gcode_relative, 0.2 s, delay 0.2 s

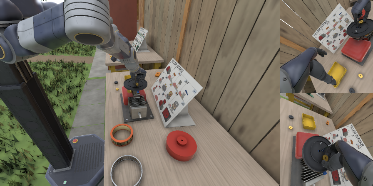R 503 -24 221, 0 0 -100, 62 79 0, 8, tips 15 31 124, 15 65 125, 6 45 63, -10 42 56, -22 42 51. L 464 311 322, 0 0 -100, -91 42 0, 94, tips 15 7 124, 24 -102 125, 6 -101 125, -10 -40 66, -21 -39 59. Base. Camera 380 -688 606, 18 81 -56, 98 -21 1

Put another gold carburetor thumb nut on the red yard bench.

T1 G91 G1 X-0.6 Y0.6 Z-0.6 A-0.1 B0.1 C-10.1 S14.5
T1 M100 (thumb) -0.1 -1.6 0.2
T1 M100 (index) -0.1 1.6 0.2
T2 G91 G1 X0.0 Y0.0 Z0.0 A0.0 B0.0 C0.0 S93.6
